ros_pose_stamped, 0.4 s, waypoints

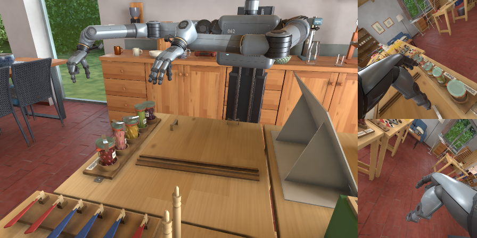R 488 -746 168, 0 0 -100, 100 -9 0, 51, tips 17 0 124, 28 92 125, 6 44 75, -13 40 66. L 532 -235 229, 14 -12 -98, -98 9 -15, 96, tips 17 13 122, 29 -106 123, 6 -107 125, -18 -107 121. Base. Camera 1310 216 458, -82 -40 -41, -43 90 0
right_pose: {position: {x: 0.4882, y: -0.7464, z: 0.1684}, orientation: {x: -0.737, y: -0.676, z: -0.001, w: 0.002}}
right_gripper: {position: 0.0513}
right_thumb: {thumb_x: 0.0166, thumb_y: 0.0001, thumb_z: 0.1239}
right_index: {index_x: 0.0277, index_y: 0.0917, index_z: 0.1246}
right_middle: {middle_x: 0.0056, middle_y: 0.0440, middle_z: 0.0747}
right_ring: {ring_x: -0.0131, ring_y: 0.0400, ring_z: 0.0663}
left_pose: {position: {x: 0.5321, y: -0.2353, z: 0.2287}, orientation: {x: -0.668, y: 0.738, z: -0.092, w: 0.011}}
left_gripper: {position: 0.0960}
left_thumb: {thumb_x: 0.0169, thumb_y: 0.0127, thumb_z: 0.1220}
left_index: {index_x: 0.0291, index_y: -0.1060, index_z: 0.1235}
left_middle: {middle_x: 0.0056, middle_y: -0.1069, middle_z: 0.1246}
left_ring: {ring_x: -0.0180, ring_y: -0.1070, ring_z: 0.1210}
base: {forward: 0.0000, left: 0.0000, turn_left: 0.000}

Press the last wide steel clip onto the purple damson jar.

right_pose: {position: {x: 0.4882, y: -0.7462, z: 0.1684}, orientation: {x: -0.737, y: -0.676, z: -0.001, w: 0.002}}
right_gripper: {position: 0.0524}
right_thumb: {thumb_x: 0.0166, thumb_y: -0.0001, thumb_z: 0.1239}
right_index: {index_x: 0.0279, index_y: 0.0915, index_z: 0.1246}
right_middle: {middle_x: 0.0056, middle_y: 0.0440, middle_z: 0.0748}
right_ring: {ring_x: -0.0133, ring_y: 0.0404, ring_z: 0.0660}
left_pose: {position: {x: 0.4941, y: -0.1982, z: 0.2009}, orientation: {x: -0.781, y: 0.625, z: 0.000, w: 0.001}}
left_thumb: {thumb_x: 0.0168, thumb_y: 0.0126, thumb_z: 0.1220}
base: {forward: 0.0001, left: 0.0000, turn_left: 0.000}
